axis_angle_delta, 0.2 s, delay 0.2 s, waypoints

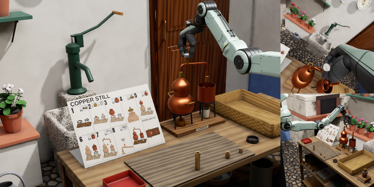R 653 589 1235, -1 0 -100, 69 72 0, 26, tips 19 33 148, 31 78 150, 8 78 150, -13 51 68. Base. Camera -1153 192 1706, 88 32 -34, 33 -94 -3

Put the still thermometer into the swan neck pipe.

position: 0.0 0.0 -0.6; gripper: 1.2; thumb: 0.1 0.8 -0.2; index: -0.1 -0.5 -0.1; middle: 0.0 -0.5 -0.2; ring: 0.0 0.0 0.0
base: 0.0 0.0 -0.1
